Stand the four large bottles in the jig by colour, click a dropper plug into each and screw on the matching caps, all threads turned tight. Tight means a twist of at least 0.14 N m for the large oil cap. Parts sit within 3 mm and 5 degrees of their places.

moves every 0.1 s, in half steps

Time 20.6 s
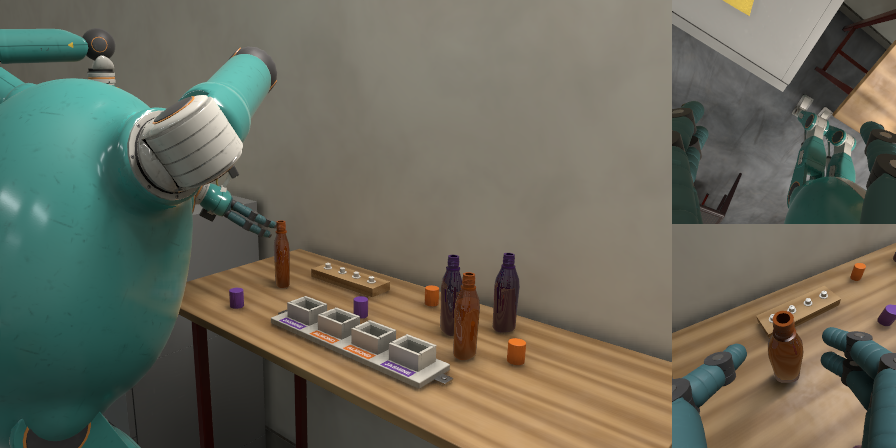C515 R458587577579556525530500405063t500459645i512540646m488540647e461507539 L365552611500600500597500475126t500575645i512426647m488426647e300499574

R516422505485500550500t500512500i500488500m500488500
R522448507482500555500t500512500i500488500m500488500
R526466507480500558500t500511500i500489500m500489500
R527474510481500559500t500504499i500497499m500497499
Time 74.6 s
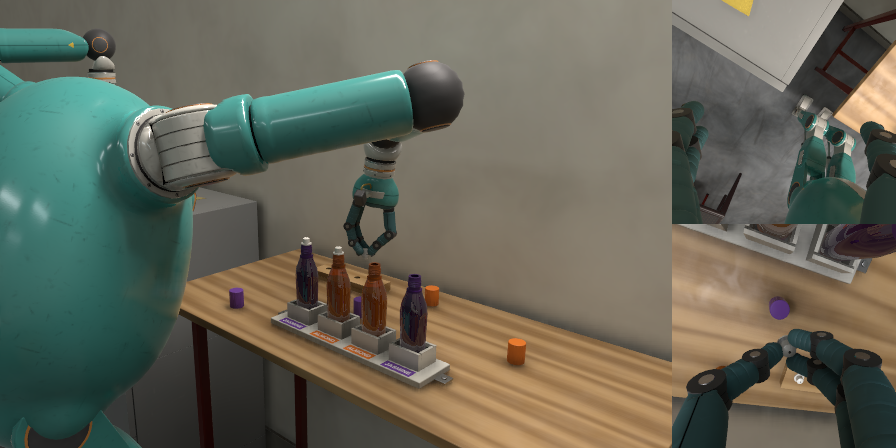C515 R514590535487599506410485541002t500491645i512511647m488509647e531513463 L365552611500600500597500475126t500575645i512426647m488426647e300498575

R508452401i500497499m500498499
R508452401t500501500i500498499
R508452401
R507456403
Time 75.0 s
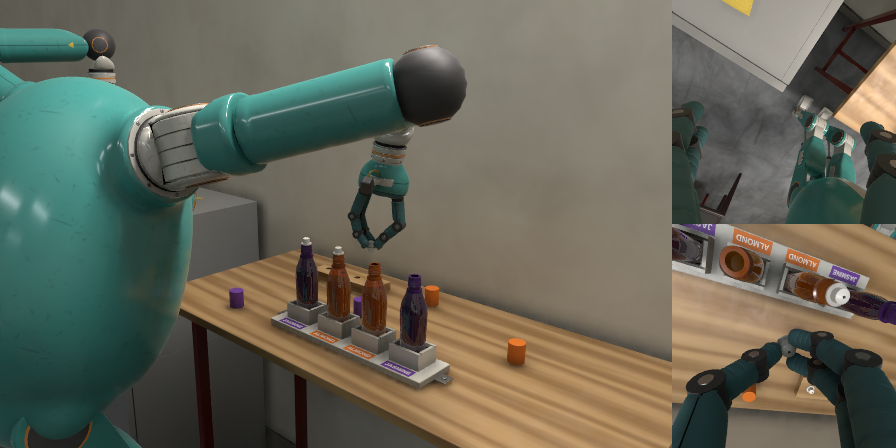C515 R516579514486599507410484541003t500490645i512512647m488509647e526509439 L365552611500600500597500475126t500575645i512426647m488426647e300498575

R508462413
R508470424t500501499m500499499
R504484448m500499500
R502494471i500499500
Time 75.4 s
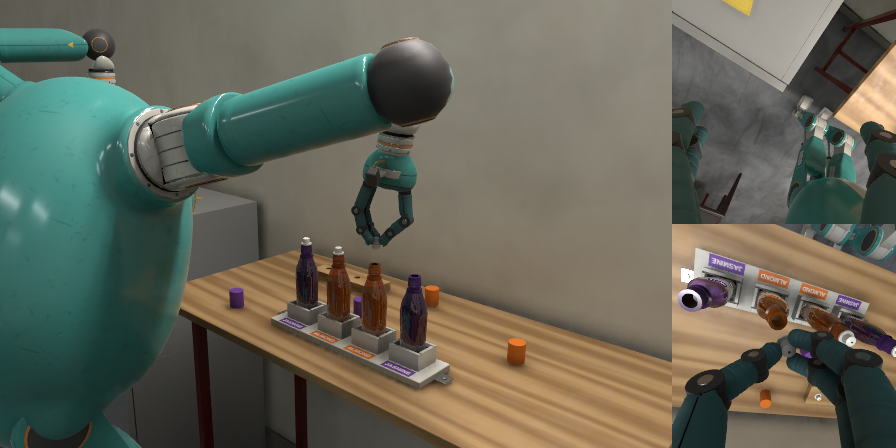C515 R517574500486599507410484541004t500490645i512512647m488509647e519507422 L365552611500600500597500475126t500575645i512426647m488426647e300498575

R501500487t500502499i500498499m500498499
Rt500505498i500496498m500496498
hold
Rt500505498
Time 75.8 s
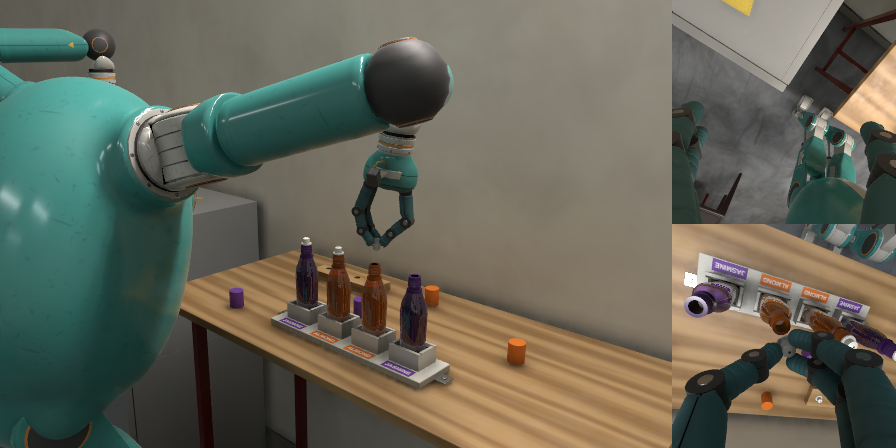C515 R517574499486599506410484541003t500491644i512512647m488509646e518507421 L365552611500600500597500475126t500575645i512426647m488426647e300498575

R500502500t500507498i500494498m500495498
R498510496502498501500
R496520491504498500500m500494498
R498526492506500499500t500505498m500495498
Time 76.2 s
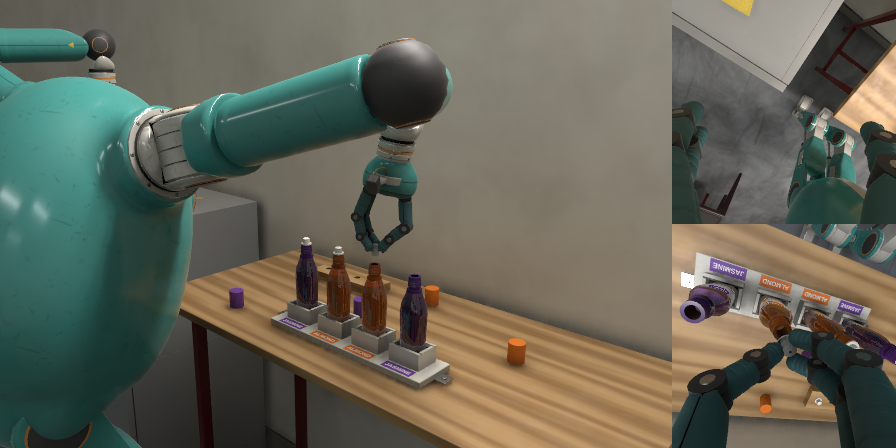C515 R517577498485599508410483540002t500491645i512512647m488509647e517508420 L365552611500600500597500475126t500575645i512426647m488426647e300498575

R497526493506500499500t500503498i500495498m500496498
R498524496504500500500t500502499i500496499m500497499
R501522498504500500500t500501499m500498499
R500524500i500497499
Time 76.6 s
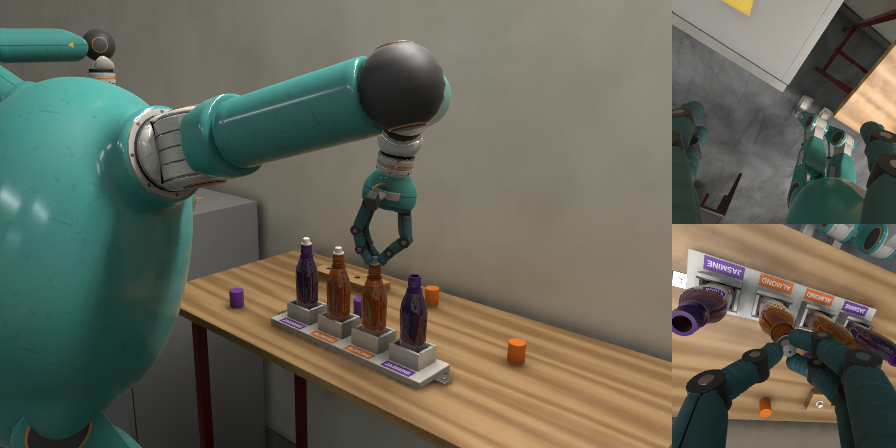C515 R516582497485598511410482539003t500491645i512512647m488509647e516508418 L365552611500600500597500475126t500575645i512426647m488426647e300498575

R500524500
R500526500t500501500
R501532498t500505499i500494499m500495499
R501532498t500509497i500491498m500492497
Rt500511496i500489497m500490497
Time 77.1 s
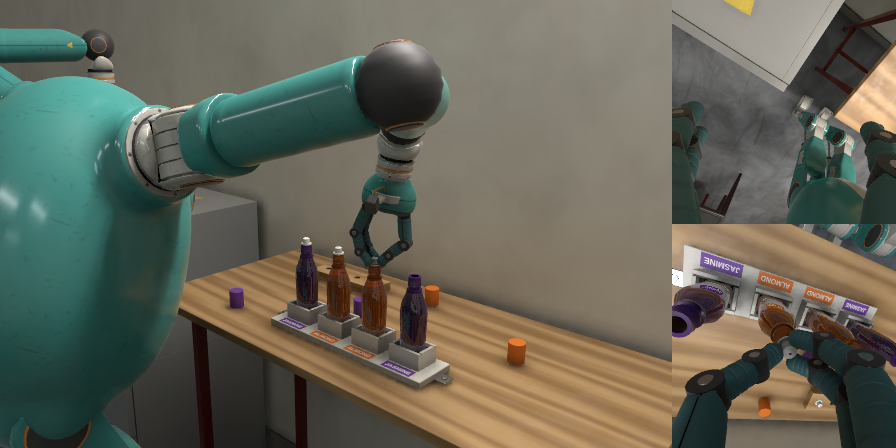C515 R516583498485598513410482539002t500492644i512512646m488509646e516508418 L365552611500600500597500475126t500575645i512426647m488426647e300498575

hold
hold
R499522497t500508497i500490498m500492497
R499514497498498499500t500500499i500497499m500499499
R501508498498484499500t500491501i500504500m500507500
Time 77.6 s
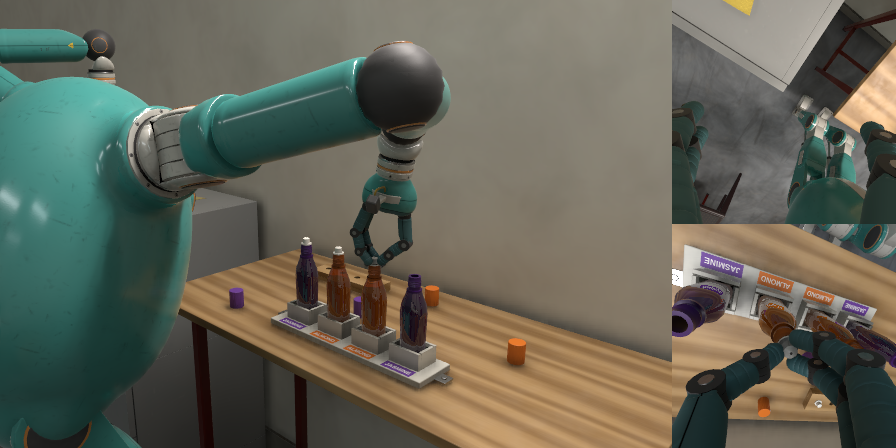C515 R516583497485598512409481537002t500492643i512513646m488509646e516509417 L365552611500600500597500475126t500575645i512426647m488426647e300498575

R500502500498466499500t500488502i500507501m500510501
R499500502498452499500t500487503i500507501m500511501
R499498502498444499500i500506501m500509501
R499496502500436500500t500497500i500502500m500503500
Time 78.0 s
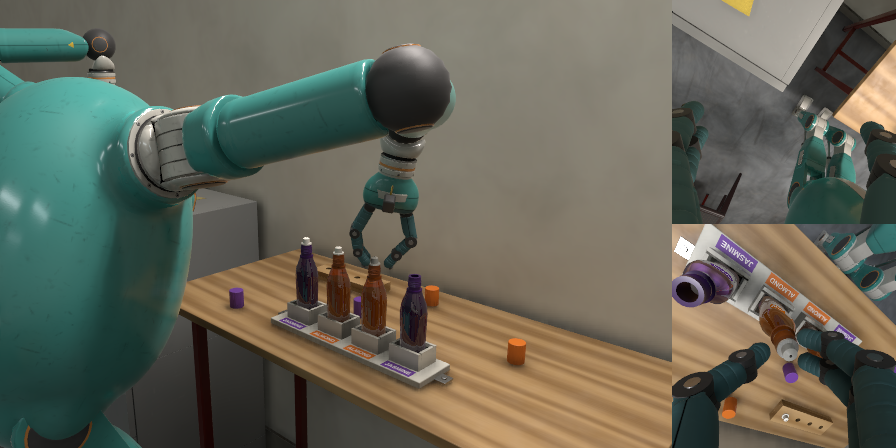C515 R516582497482598505402482502024t500479646i512520647m488520647e519509421 L365552611500600500597500475126t500575645i512426647m488426647e300498574

R501498503500436500500
R501500503500458500500t500501500i500499500m500499500
Rt500501500e502494508
Rm500499500
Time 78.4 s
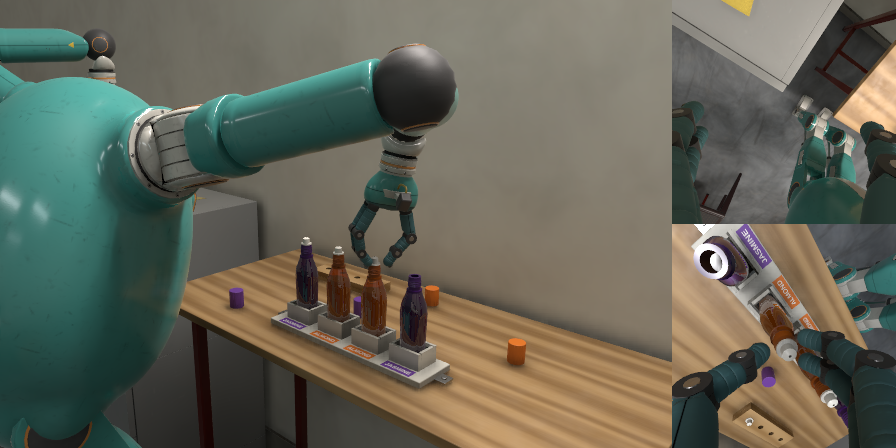C515 R516582498481598501404482477023t500480646i512519647m488520647e520509424 L365552611500600500597500475126t500575645i512426647m488426647e300498575

hold
hold
R500490500
R501480503
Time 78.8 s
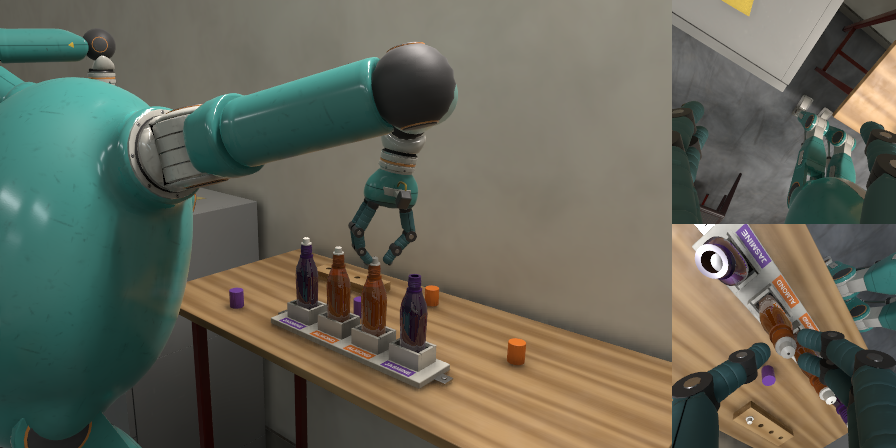C515 R516581498481598501404482478023t500480646i512519647m488519647e520508424 L365552611500600500597500475126t500575645i512426647m488426647e300498574

R499472516499500497500
R501474536500500496500
R502494568500500493500
R502518591499500490500
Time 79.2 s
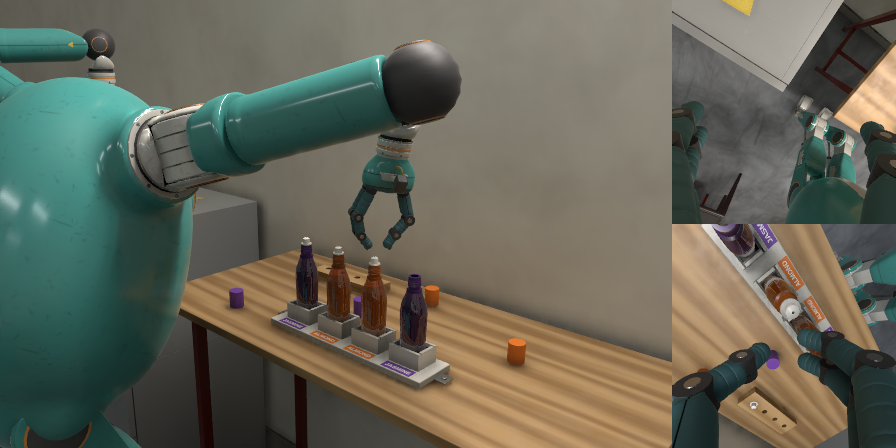C515 R517578508485599501404486478022t500480646i512519647m488519647e523508431 L365552611500600500597500475126t500575645i512426647m488426647e300498574

R502534601499500487500
R502536601500500486500e526506609
R501536600500500486500
R502536598500500488500
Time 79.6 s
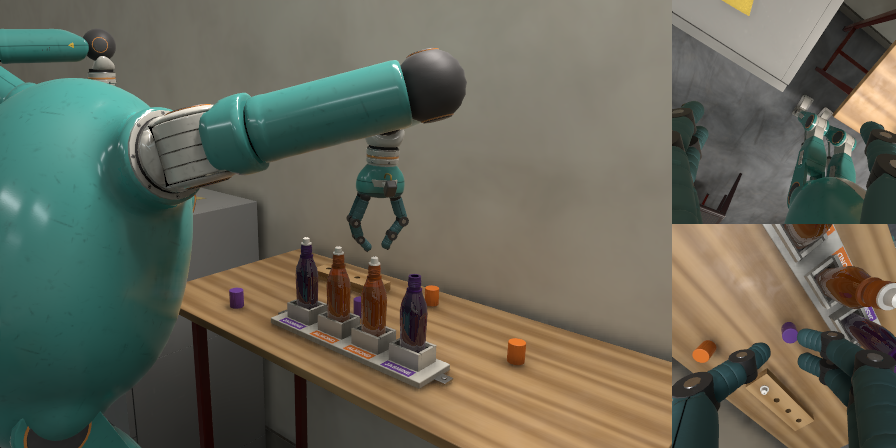C515 R517585530495600499403495478022t500480646i512519647m488519647e530510455 L365552611500600500597500475126t500575645i512426647m488426647e300499575

R504538599499500490500
R504538599501500491500
R502540598502500494500
R502540598e483526598
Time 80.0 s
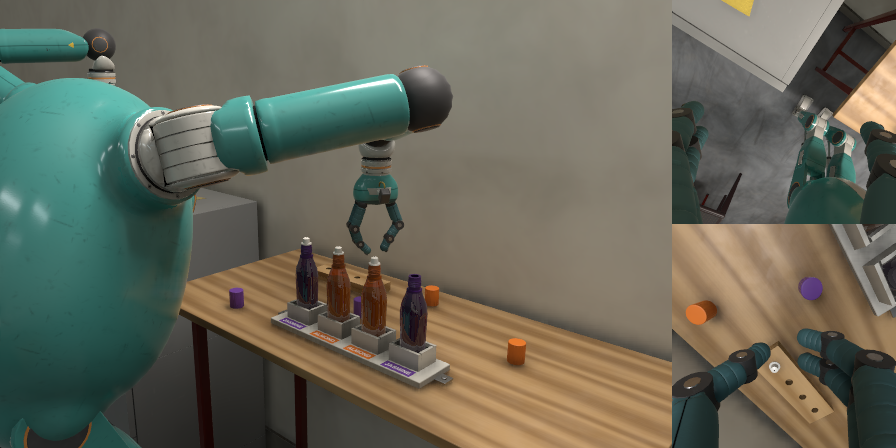C515 R518594551500600499403499478022t500480646i512519647m488519647e530515477 L365552611500600500597500475126t500575645i512426647m488426647e300499574

R503542596
R503546592
R503552573
R502552553
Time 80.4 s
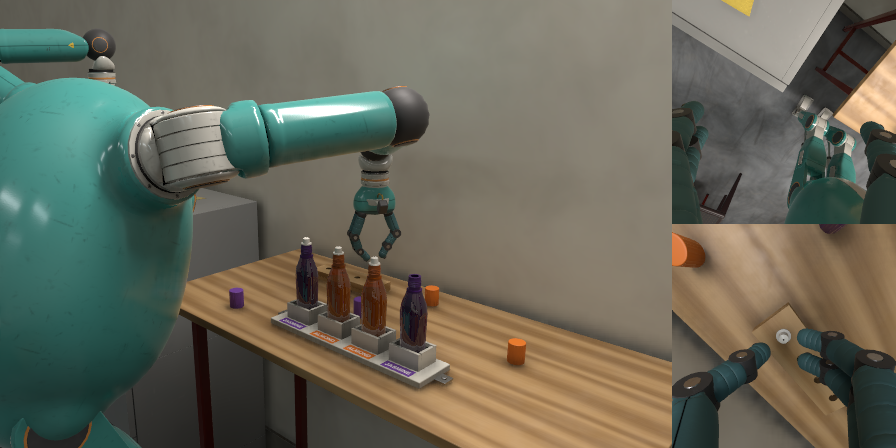C515 R519604569500600499403500478022t500480646i512519647m488519647e524523496 L365552611500600500597500475126t500575645i512426647m488426647e300499575

R502542530
R501528510
R502514501
hold
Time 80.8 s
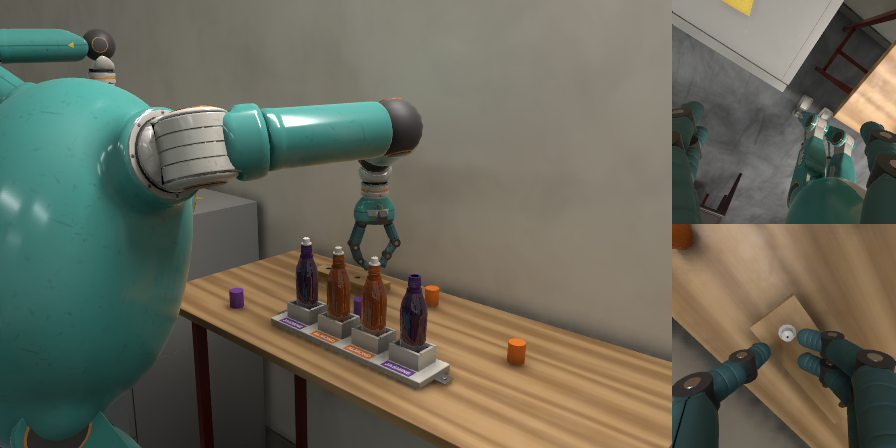C515 R519609571500600500403500478022t500480646i512519647m488519647e522528500 L365552611500600500597500475126t500575645i512426647m488426647e300499574

hold
hold
R498508499
R498518499
R498530499
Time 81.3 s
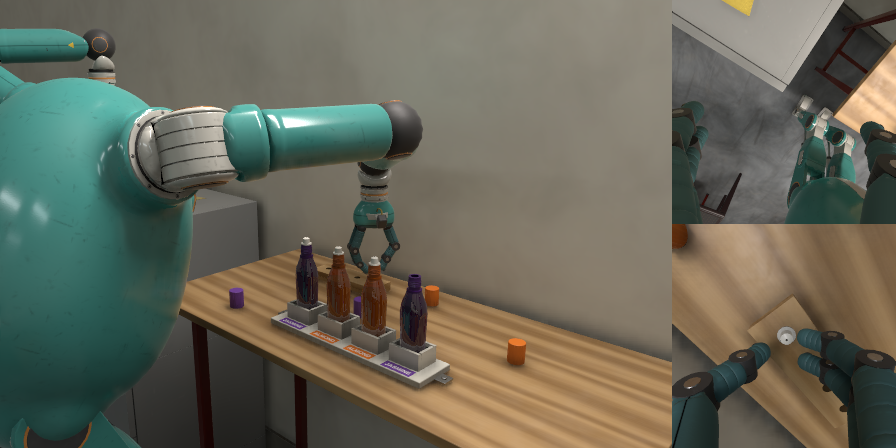C515 R519612571500600500403500478022t500480646i512519647m488519647e522529500 L365552611500600500597500475126t500575645i512426647m488426647e300499574

R500534500t500504500i500496500m500496500e496514507
R500532500t500505500i500495500m500495500e496510507
R502520501t500505500i500495500m500495500
R500510500t500505500i500495500m500495500
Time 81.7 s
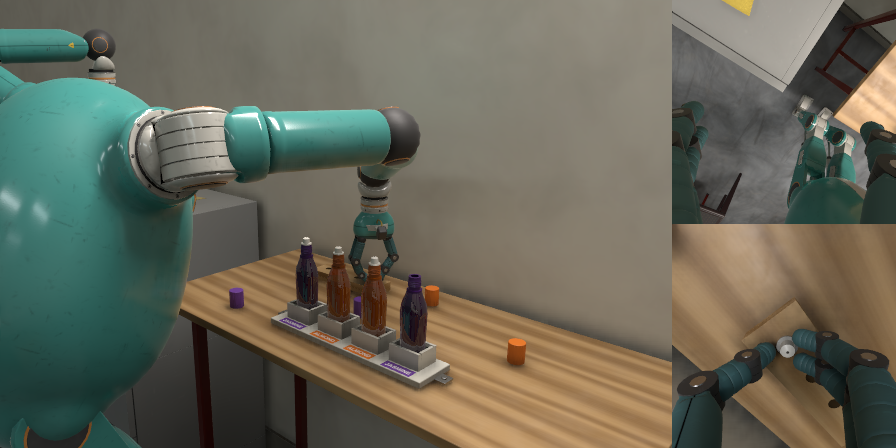C515 R519617571500600500403500478013t500485645i512515647m488515647e522532501 L365552611500600500597500475126t500575645i512426647m488426647e300499575

R500502500t500505500i500495500m500495500
Rt500503499i500498499m500498499
Rt500508497i500494498m500494498
Rt500512495i500491497m500491497
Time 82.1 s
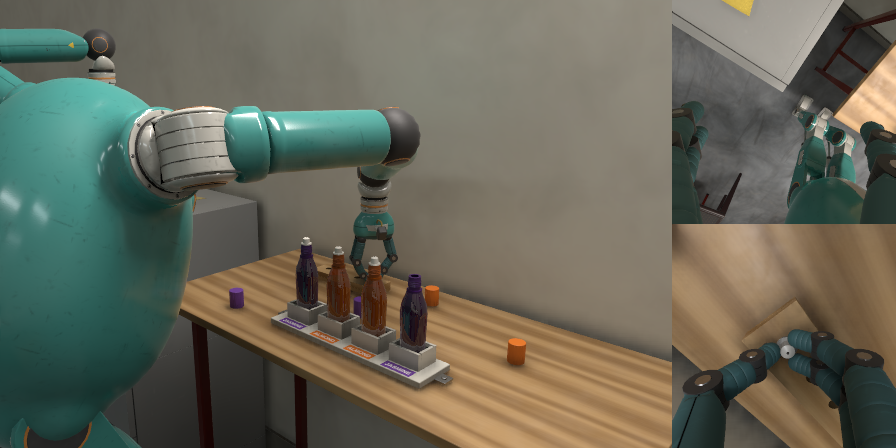C515 R519618571500600500403500478004t500489644i512511646m488511646e522532501 L365552611500600500597500475126t500575645i512426647m488426647e300499575

Rt500512495i500490497m500491497
hold
Ri500490496m500491496
hold
R500492500
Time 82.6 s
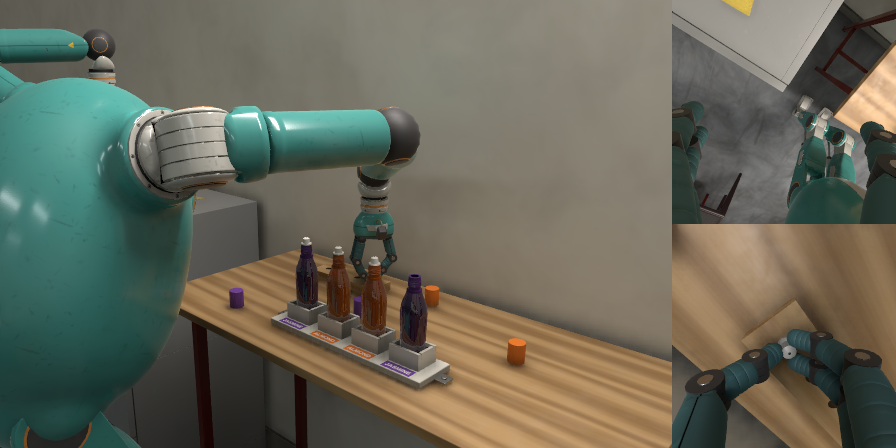C515 R519617571500600500403500478003t500491644i512511647m488510646e522532501 L365552611500600500597500475126t500575645i512426647m488426647e300499574

R500480496
R505460482
R507448462500502504500
R510444435498500506500
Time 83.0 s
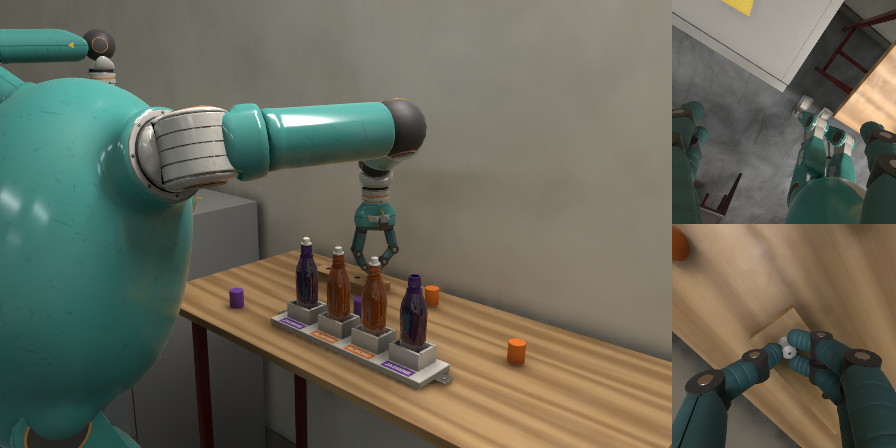C515 R519610567499600500402499478003t500491644i512511647m488510646e524527496 L365552611500600500597500475126t500575645i512426647m488426647e300499574

R513446416497500508500
R515448405497500508500e527458408
R515450405498500511500e520460404
R515452405496500510500
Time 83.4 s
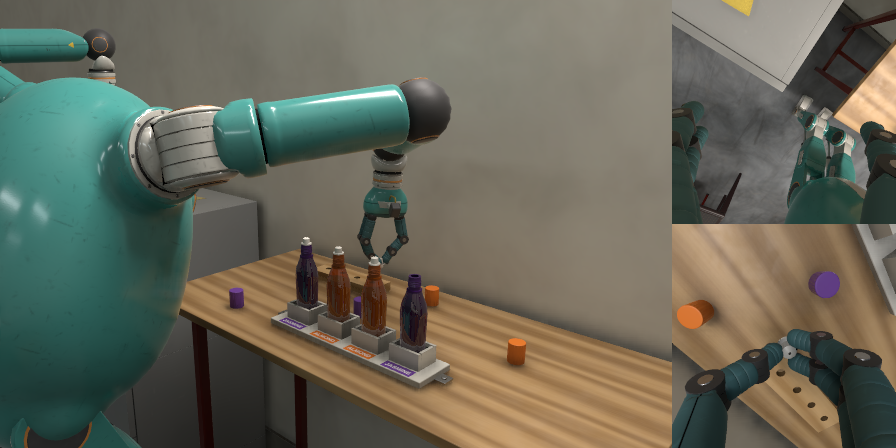C515 R522599548493600499403493478003t500491644i512511647m488510646e530519477 L365552611500600500597500475126t500575645i512426647m488426647e300498574

R516452404496500510500
R516452404496500510500
R516452404497500508500
R513452404497500508500
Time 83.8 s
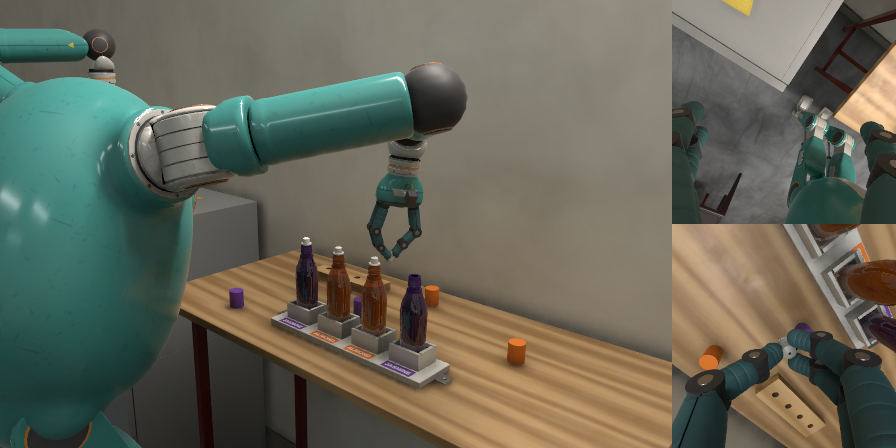C515 R525588527487599497403487478003t500491644i512511647m488510646e531513456 L365552611500600500597500475126t500575645i512426647m488426647e300498575

R513452404
R516452404498500503500
R516452404
R514456403
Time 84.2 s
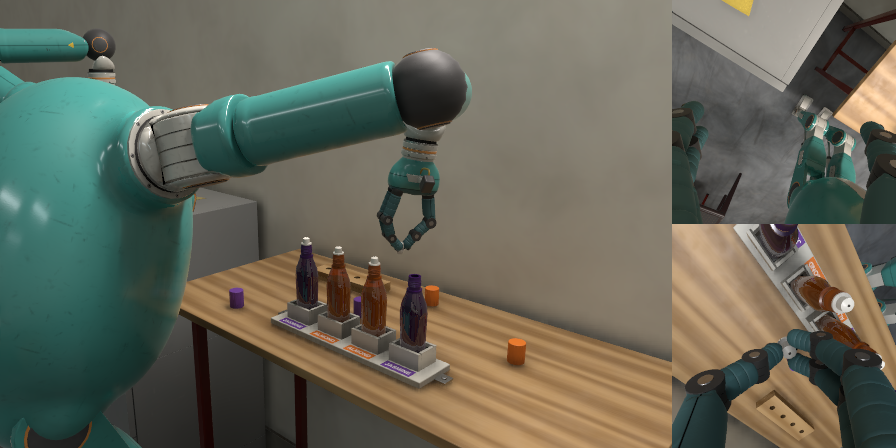C515 R528578506485599497404485479003t500491644i512511647m488510646e525509435 L365552611500600500597500475126t500575645i512426647m488426647e300498575

R513460404
R512474413
R511490426
R507506455
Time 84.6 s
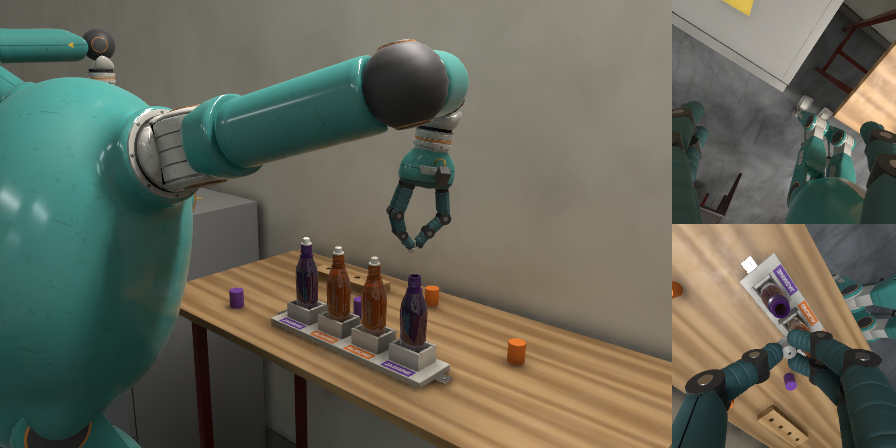C515 R531572488485599496404484479003t500491644i512511647m488510646e517508419 L365552611500600500597500475126t500575645i512426647m488426647e300498575

R505516482
R502514497
R501506498
hold
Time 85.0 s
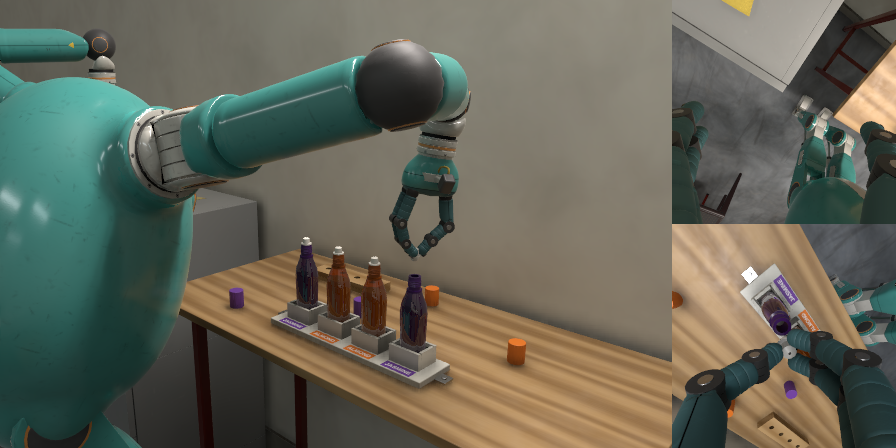C515 R531574485485599496404484479003t500491644i512511647m488510646e516508417 L365552611500600500597500475126t500575645i512426647m488426647e300498575

hold
R499510497
R502520494503500499500
R501526491
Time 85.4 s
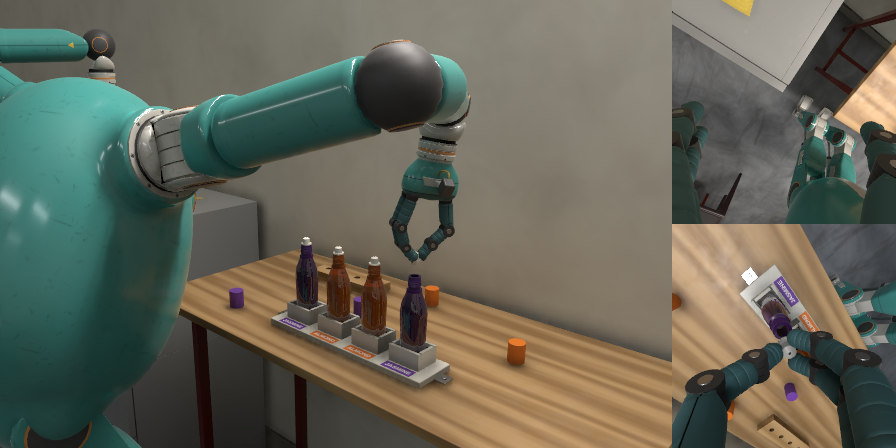C515 R531576484485599497404484478003t500491644i512511647m488510646e515508416 L365552611500600500597500475126t500575645i512426647m488426647e300498575

R500528493
R499526497
R502522501
R500520500
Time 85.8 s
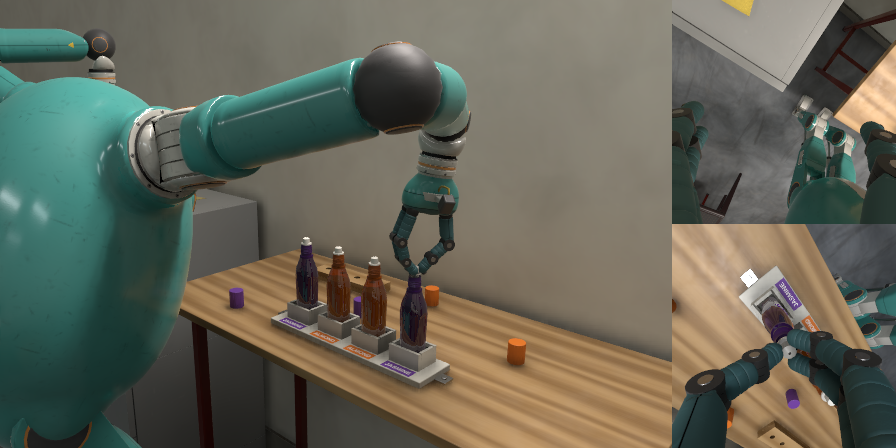C515 R531582484485599497404485478003t500491644i512511647m488510646e515509416 L365552611500600500597500475126t500575645i512426647m488426647e300498575

R500522500
R500526500
R501532498
R501532498
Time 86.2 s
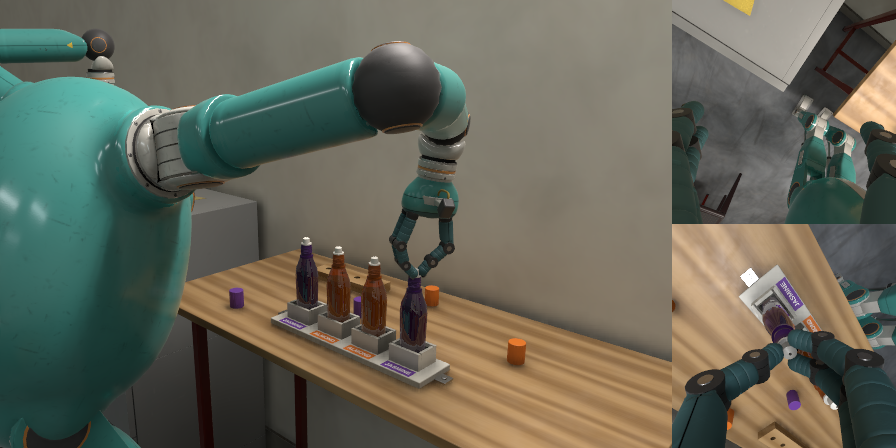C515 R532583484485599498404485478002t500492643i512511646m488511646e516509416 L365552611500600500597500475126t500575645i512426647m488426647e300498575

R499532497500500500500
hold
hold
R499522497t500507498i500492498m500493498
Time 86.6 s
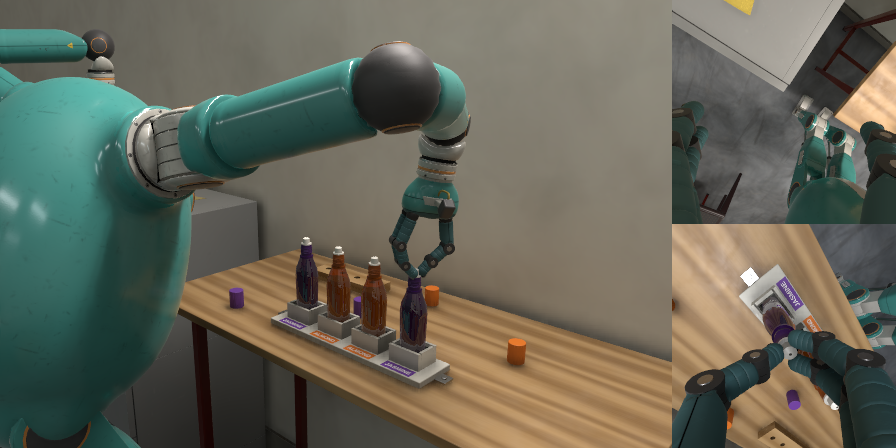C515 R532583484485599498404485478002t500492643i512512645m488511645e516509416 L365552611500600500597500475126t500575645i512426647m488426647e300498575

R499514497500504500500t500502499i500497499m500498499
R499508497500520500500t500499500i500501500m500501500
R499502497500538500500t500498500i500502500m500502500
R499502497500544500500t500496500i500504500m500503500
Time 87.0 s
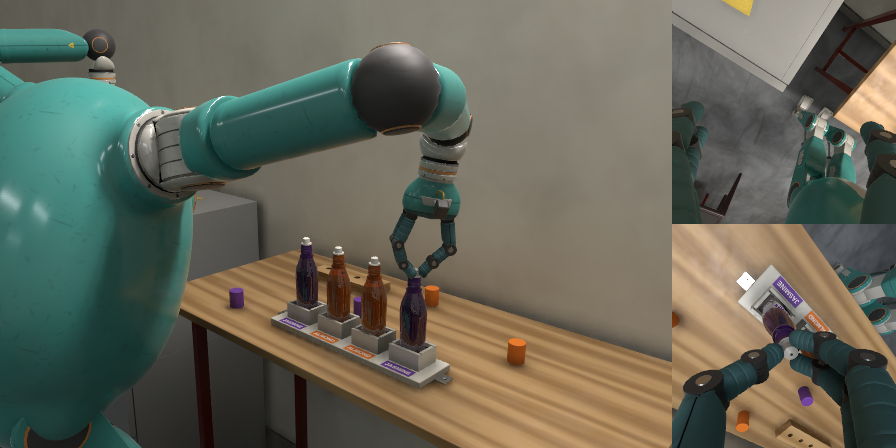C515 R532583483485599500401485496005t500491643i512513645m488513646e515509415 L365552611500600500597500475126t500575645i512426647m488426647e300498575

R499500497500542500500t500495500i500505500m500504500
R499500497500552500500t500491502i500507501m500506501
R500498500500562500500t500490502i500504501
R498498499500558500500t500493502
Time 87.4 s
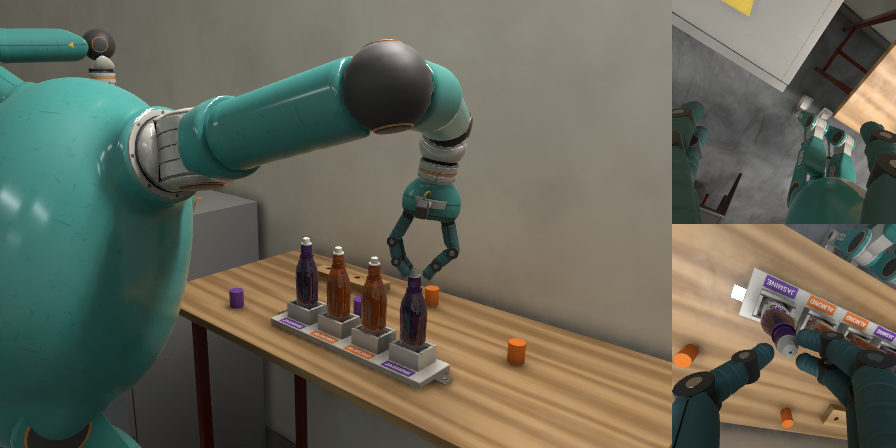C515 R532582483486599506407485534020t500482645i512518646m488518646e512508412 L365552611500600500597500475126t500575645i512426647m488426647e300498574

R498500499500546500500t500497501
R501500498500528500500
hold
R500500500
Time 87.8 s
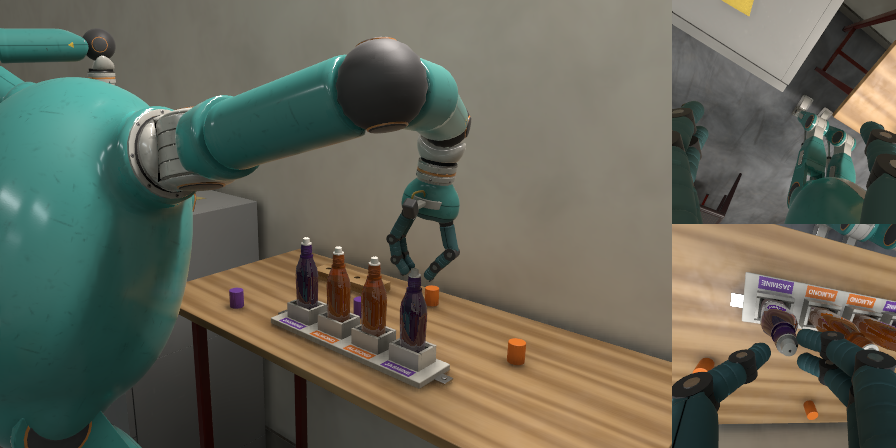C515 R532582483487599509414485550022t500480645i512519646m488519646e511508410 L365552611500600500597500475126t500575645i512426647m488426647e300498574

hold
hold
R500490500
R500476500t500495500i500505500m500505500
R504454500500496500500t500488500i500512500m500512500
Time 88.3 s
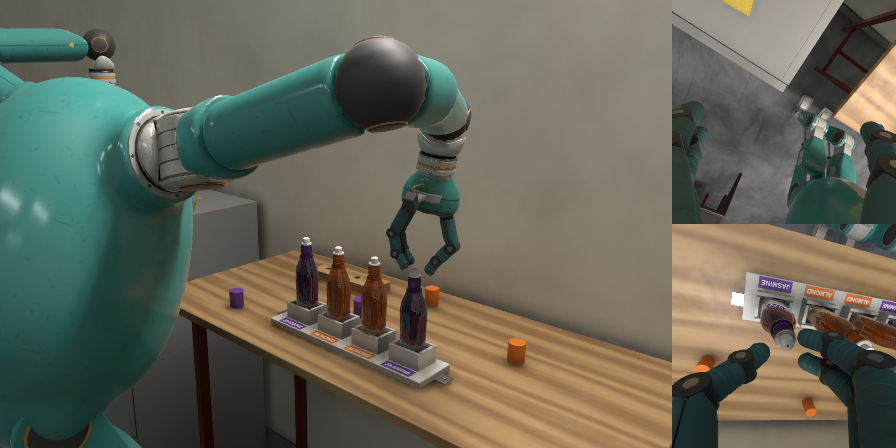C515 R532579483487599508414485549026t500478645i512521646m488521646e510507410 L365552611500600500597500475126t500575645i512426647m488426647e300498575

R513444501498490499500
R548470507495470492500
R581506514494450487500
R599536515494440484500
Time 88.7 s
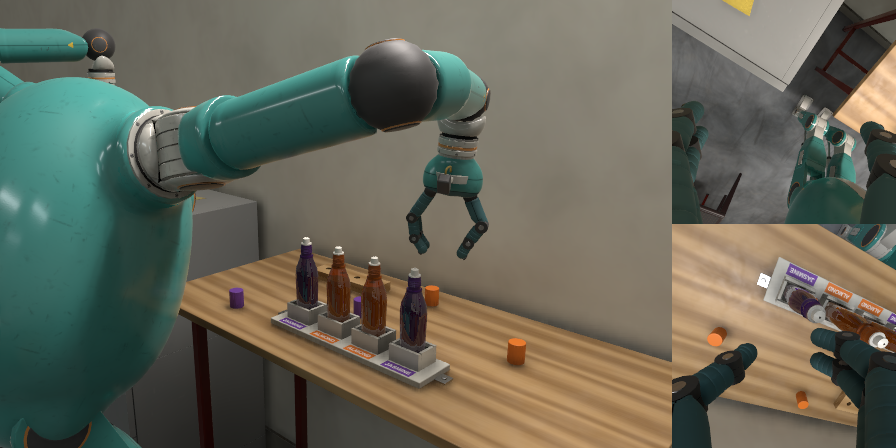C515 R544575485492600503404492525045t500468645i512530646m488530646e514508415 L365552611500600500597500475126t500575645i512426647m488426647e300498575

R600550514495438485500
R597560511499440487500
R592564511499442490500
R586572510500446493500
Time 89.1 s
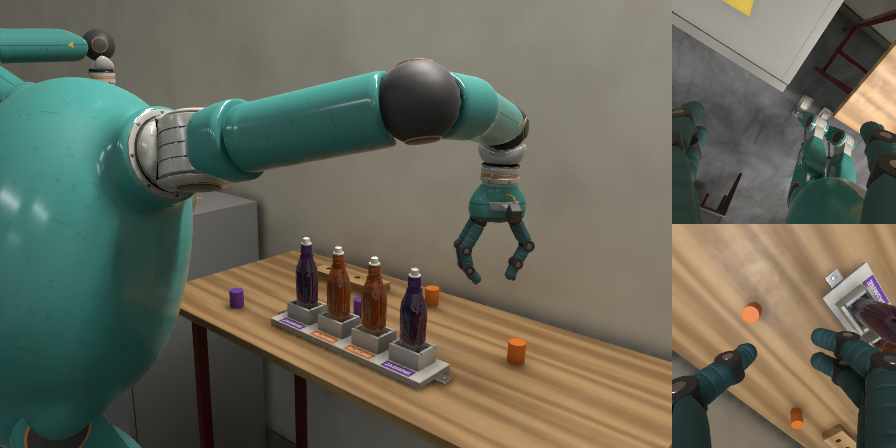C515 R564587487499600500402499481046t500468645i512531646m488531646e522513425 L365552611500600500597500475126t500575645i512426647m488426647e300498575

R579580510499452497500
R560582507501466498500e526534545
R537578505501478498500e516528534
R518558502e509520520
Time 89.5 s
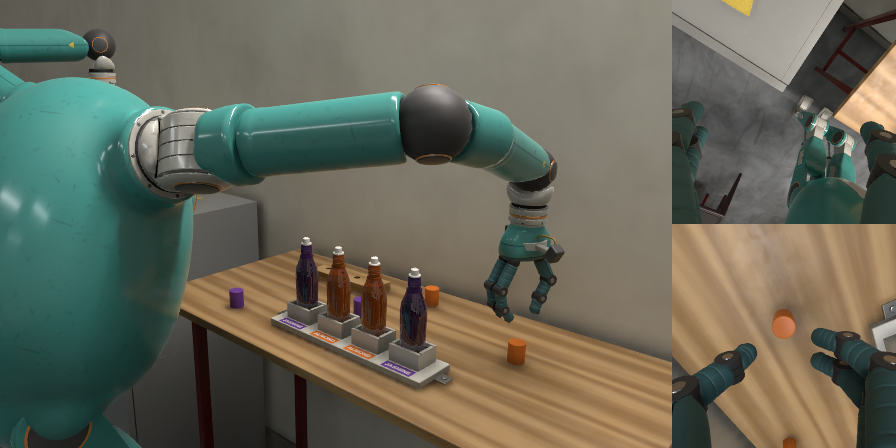C515 R575604488499600500409499460046t500468645i512531646m488531646e528520435 L365552611500600500597500475126t500575645i512426647m488426647e300498575

R504538500501496498500e505510510
R501516498e500502500
hold
R500500500
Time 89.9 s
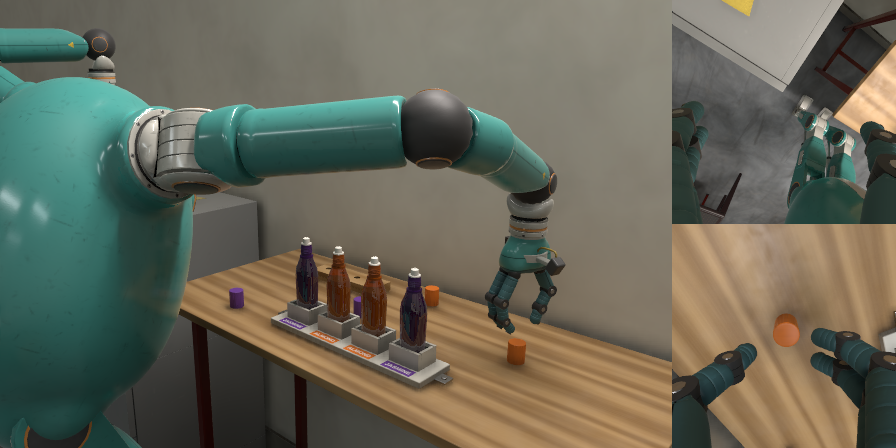C515 R576607488500600500409500459046t500468645i512531646m488531646e528522436 L365552611500600500597500475126t500575645i512426647m488426647e300498574

hold
hold
hold
R500512500
R500526500
